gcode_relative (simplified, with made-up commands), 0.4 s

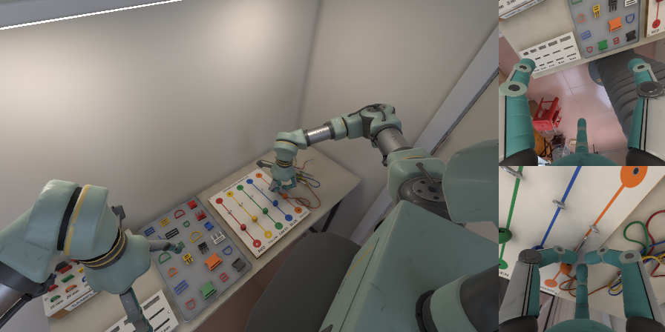R 418 -377 798, 0 0 -100, -14 -99 0, 12, tips 0 -15 132, 11 7 133, -12 7 131. L 405 171 1070, 0 0 -100, 0 -100 0, 142, tips 0 82 147, 71 -41 147, -71 -41 147. Base. Camera 159 149 1537, 43 -54 -73, -78 -62 -1

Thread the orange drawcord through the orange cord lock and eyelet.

T1 G91 G1 X-2.3 Y-0.4 Z0.4 A0.0 B-0.1 C-0.3 S15.2
